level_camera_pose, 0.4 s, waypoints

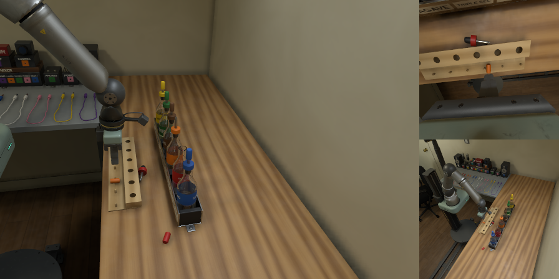R -244 559 729, -3 100 -1, 24 0 -97, 0. Base. Camera 655, 5 53 85, 100 -9 0
R439640432497600499524500403000 B500500500

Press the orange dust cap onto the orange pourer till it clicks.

R438641431499600501528501404000 B500501500
